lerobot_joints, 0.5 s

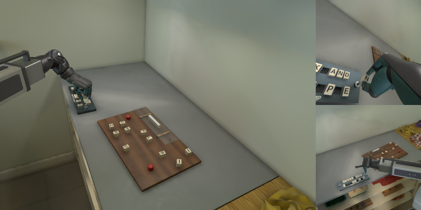R joints -30 89 69 -36 -77 72, 621 217 82, 0 -2 -100, 79 -61 1, 2, tips 15 32 122, 15 65 122, 7 32 70, -8 28 65, -17 31 56. Torso joints 631. Base. Camera 216 -673 654, 60 59 -54, 72 -69 6
{"j1.pos": -30.1, "j2.pos": 89.0, "j3.pos": 69.4, "j4.pos": -35.7, "j5.pos": -76.5, "j6.pos": 72.0, "grip.pos": 2, "thumb_x.pos": 15.2, "thumb_y.pos": 31.7, "thumb_z.pos": 121.6, "index_x.pos": 15.4, "index_y.pos": 64.6, "index_z.pos": 122.5, "middle_x.pos": 6.7, "middle_y.pos": 32.0, "middle_z.pos": 70.2, "ring_x.pos": -8.0, "ring_y.pos": 28.2, "ring_z.pos": 64.5, "little_x.pos": -16.8, "little_y.pos": 31.2, "little_z.pos": 56.1, "t1.pos": 631.3, "forward.pos": 0.0, "left.pos": 0.0, "turn_left.pos": 0.0}

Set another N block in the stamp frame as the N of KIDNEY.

{"j1.pos": -38.4, "j2.pos": 87.9, "j3.pos": 133.7, "j4.pos": -33.0, "j5.pos": -69.7, "j6.pos": 63.7, "grip.pos": 0, "thumb_x.pos": 17.0, "thumb_y.pos": 45.7, "thumb_z.pos": 116.8, "index_x.pos": 17.3, "index_y.pos": 51.6, "index_z.pos": 119.5, "middle_x.pos": 6.6, "middle_y.pos": 31.9, "middle_z.pos": 69.9, "ring_x.pos": -8.1, "ring_y.pos": 28.3, "ring_z.pos": 63.0, "little_x.pos": -16.4, "little_y.pos": 31.2, "little_z.pos": 56.8, "t1.pos": 631.3, "forward.pos": 0.0, "left.pos": 0.0, "turn_left.pos": 0.0}
